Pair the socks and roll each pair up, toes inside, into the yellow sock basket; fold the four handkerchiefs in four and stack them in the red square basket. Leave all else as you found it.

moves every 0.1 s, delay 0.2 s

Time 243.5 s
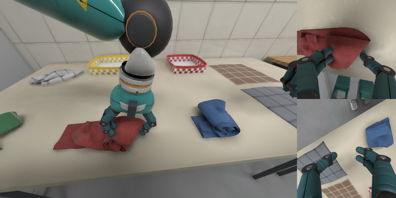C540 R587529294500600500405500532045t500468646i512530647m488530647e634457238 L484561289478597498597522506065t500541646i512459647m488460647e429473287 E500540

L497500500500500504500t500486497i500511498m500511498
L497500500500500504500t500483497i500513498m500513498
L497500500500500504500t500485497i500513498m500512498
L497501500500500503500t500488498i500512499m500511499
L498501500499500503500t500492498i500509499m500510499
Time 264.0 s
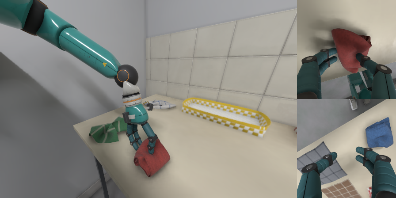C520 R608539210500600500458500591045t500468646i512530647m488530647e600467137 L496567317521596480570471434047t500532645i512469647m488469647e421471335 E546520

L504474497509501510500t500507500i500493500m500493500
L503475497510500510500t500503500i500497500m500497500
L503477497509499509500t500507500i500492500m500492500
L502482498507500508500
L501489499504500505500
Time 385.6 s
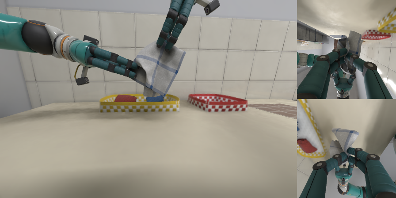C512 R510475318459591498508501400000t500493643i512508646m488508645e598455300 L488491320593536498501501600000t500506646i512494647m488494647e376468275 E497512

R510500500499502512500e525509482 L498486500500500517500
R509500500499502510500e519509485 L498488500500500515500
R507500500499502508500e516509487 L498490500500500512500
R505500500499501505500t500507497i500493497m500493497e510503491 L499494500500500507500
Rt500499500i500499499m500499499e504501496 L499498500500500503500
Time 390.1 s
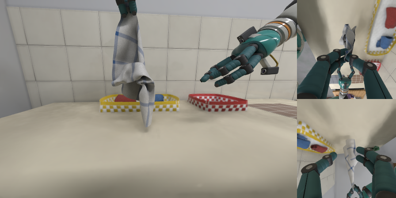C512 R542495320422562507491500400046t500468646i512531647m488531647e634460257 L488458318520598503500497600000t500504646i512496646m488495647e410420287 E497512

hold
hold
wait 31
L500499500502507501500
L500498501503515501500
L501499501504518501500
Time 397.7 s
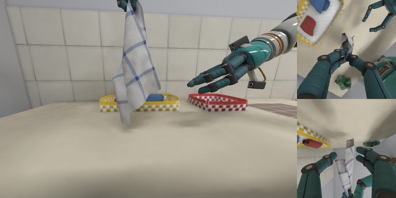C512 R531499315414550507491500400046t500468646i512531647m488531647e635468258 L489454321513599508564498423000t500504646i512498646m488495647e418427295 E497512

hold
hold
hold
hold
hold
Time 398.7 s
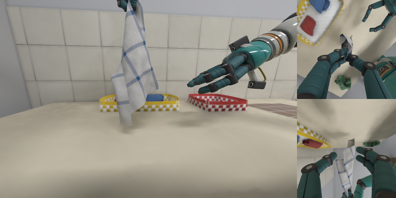C512 R531499315414550507491500400046t500468646i512531647m488531647e635468258 L489454321513599508564498423000t500504646i512498646m488495647e418427295 E497512

hold
hold
hold
hold
R498500500t500501500i500499500m500499500
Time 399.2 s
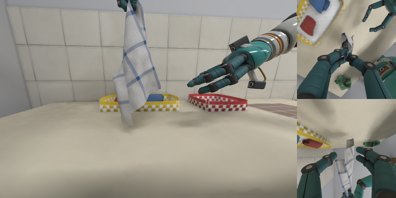C512 R531499315414550507491500400046t500468646i512531647m488531647e635468258 L489454321513599508564498423000t500504646i512498646m488495647e418427295 E497512

R490499502500500501500
R481498504500500502500
R477497505501500503500t500505499i500496499m500496499e491512518
R476498504501500503500t500502500i500497500m500498500e491511517
R477498504500500503500t500505499i500496499m500496499e491511517
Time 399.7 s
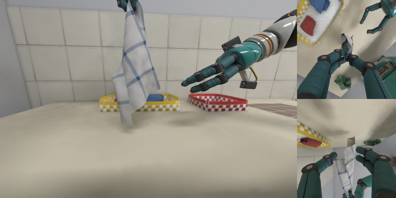C512 R525498316413548507492500400045t500469646i512530647m488530647e633471262 L489454321512599508564498423000t500504646i512498646m488495647e418427295 E497512

R478499503500500503500t500501500i500499500m500498500e491510516
R480500503500500503500t500504499i500497499m500497499
R481500501t500499500i500501500m500501500
R482502500500500502500t500503500i500497500m500498500
R482503499t500500501i500499501m500499501
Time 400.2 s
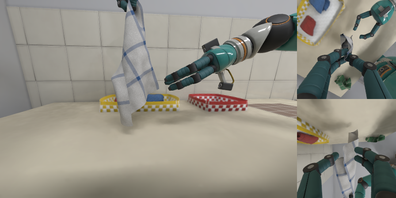C512 R514498318410544507492500400036t500474645i512526646m488526646e628477271 L489454320512599508564498423000t500504646i512498646m488495647e418427295 E497512

R482503499500500501500t500503500i500497500m500497500
R483502500501501502500t500499500i500500501m500501500
R490501500i500501500m500499500
R497501500500500500500i500501500m500501500
R500500500 L500500500
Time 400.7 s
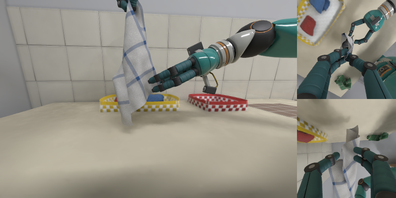C512 R504499318409541508492500400033t500475645i512525647m488525646e623481277 L489454321512599508564498423000t500504646i512498646m488495647e418427295 E497512

hold
hold
hold
hold
Rm500499500
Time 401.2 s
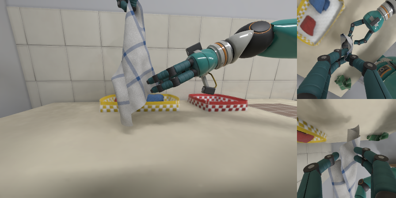C512 R504499318409541508492500400035t500473645i512525647m488526646e623481278 L489454321513599508564498423000t500504646i512498646m488495647e418427295 E497512

hold
Rt500504500i500495500m500495500
hold
Ri500495500m500496500
Rt500504500i500495500m500495500
Rt500504500i500495500
Ri500495500m500496500
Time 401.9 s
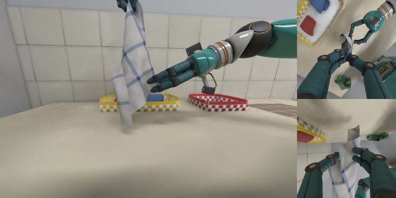C512 R504499318409541508492500400027t500477645i512521647m488521646e623481278 L489454321513599508564498423000t500504646i512498646m488495647e418427295 E497512

Rt500504500i500495500m500495500
Rt500504500i500495500
Ri500495500m500495500
Rt500504500i500495500m500495500
Rt500504500i500495500m500495500
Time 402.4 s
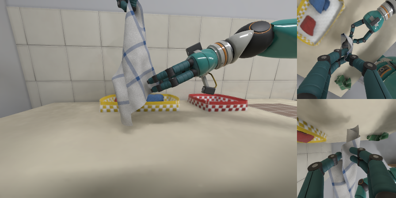C512 R504499318409541508492500400015t500482645i512514647m488515646e623481278 L489454321513599508564498423000t500504646i512498646m488495647e418427295 E497512

Ri500495500m500495500
Rt500504501i500495500m500495500
Rt500504501i500495500m500495500
Rt500504500m500496500
Rt500506500i500495500m500495500
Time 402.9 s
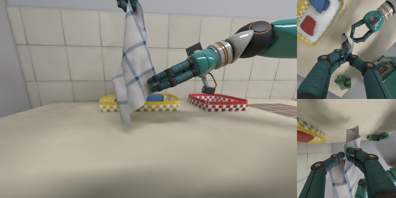C512 R504499318409541508492500400003t500488645i512507647m488508647e623481278 L489454321513599508564498423000t500504646i512498646m488495647e418427295 E497512

Rt500506500i500495500m500495500
Rm500495500
Rt500503499i500496499m500498499
Rt500509496i500492496m500493497
Rt500514493i500488494m500489495
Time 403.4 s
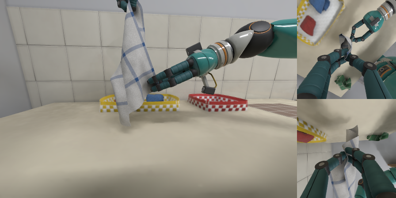C512 R504499318409541508492500400000t500492647i512504648m488504648e623481278 L489454321513599508564498423000t500504646i512498646m488495647e418427295 E497512

Rt500517492i500486493m500487494
hold
hold
R503497498500500497500 L498501498498493499500
R507493497499500495500 L496502496497485498500
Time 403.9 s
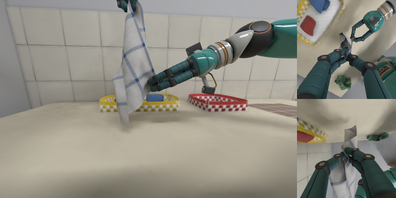C512 R504499318409541508492500400000t500493646i512503648m488503647e623481278 L489454321513599508564498423000t500504646i512498646m488495647e418427295 E497512

R508491496499500493500e504480499 L496502496497482498500
R508491496500500493500e503480499 L496502496497482498500
R508492496500500493500e501483500 L496503495497482498500
R507492496499500493500e501486500 L496503495497482498500e492497495
R507491496499499493500e501487500 L496502496497482498500e492496494
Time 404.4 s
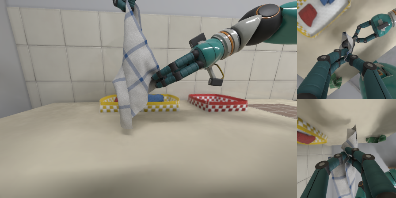C512 R507496316413549508492501400000t500493646i512503648m488503647e624474277 L487455319514599507580493440000t500504646i512498646m488496647e415427293 E497512

R507491496500499494500 L496502496497482498500
R508493496499500493500 L496503495496482498500
R508491496499500493500 L496502496497482497500
R507491495499499493500 L496503496497482498500
R507492495499499493500 L495503495497483498500
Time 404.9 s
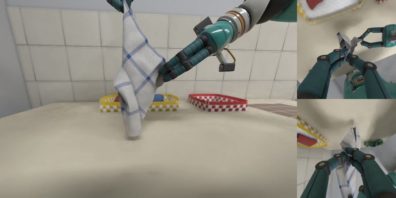C512 R512492314420560507492500400000t500493646i512503648m488503647e625467277 L485457316515599506595487471000t500504646i512497646m488496647e411426291 E497512

R507492496500500493500 L496502495497483498500
R507491497500500494500 L496502496496482498500
R507491496499499494500 L496502496496482498500
R507492496499500493500 L496503496497482498500
R507491496500500493500 L496503495497482498500
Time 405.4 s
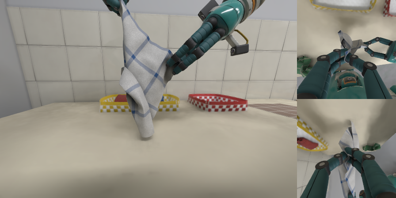C512 R516487312428569506493501400000t500493646i512503648m488503647e624462277 L483458314517598505598482504000t500504646i512496647m488496647e407426289 E497512

R507491496500499493500 L496503495497482498500
R506491495499499493500 L497503495496483498500e493496493
R504492495499500492500 L497504495496483498500
R503491495499500492500 L498504494496482499500
R504491496500500492500 L498504494495482499500
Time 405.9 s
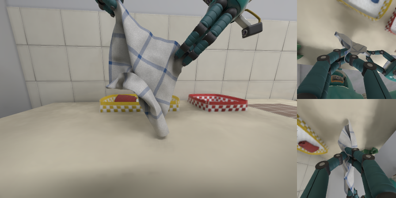C512 R520483309437578504494500400000t500493646i512503648m488502647e623457279 L481460311519598505591480537000t500504646i512496647m488496647e403425286 E497512

R504491496500499492500 L498504495495482499500
R504491495499499492500 L498505495495483499500
R503491495499500493500 L498505495495483499500
R504491495499500492500 L498504494495482499500
R504491495500500492500 L498504494495482499500
